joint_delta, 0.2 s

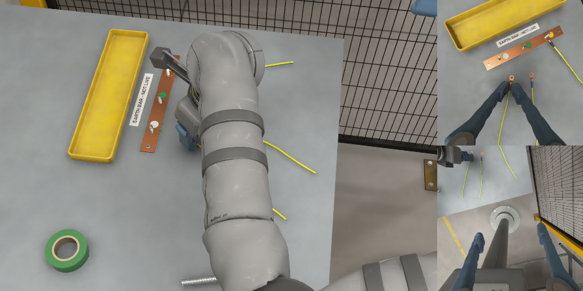R joints 105 33 -72 127 -110 129 -137, 327 -94 294, 0 0 -100, 17 -99 0, 124. L joints 68 33 -77 98 -149 95 14, 595 106 22, 29 -11 -95, -36 -93 0, 12. Camera 323 575 807, 24 -50 -83, -91 -41 -2

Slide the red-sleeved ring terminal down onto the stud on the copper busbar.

L494498498495498491502500
